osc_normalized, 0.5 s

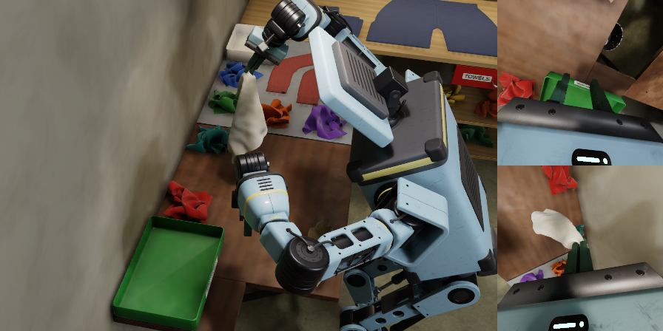R 526 -138 412, 48 0 -88, 88 0 48, 2. L 450 238 170, 1 0 -100, -18 98 0, 39. Base. Camera 260 1348 1387, 13 -74 -67, -98 -20 3

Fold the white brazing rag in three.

[0.000, 0.000, 0.000, 0.000, 0.000, 0.000, 1.00, 0.000, 0.000, 0.000, 0.000, 0.000, 0.000, 0.29, 0.000, 0.000, 0.000]
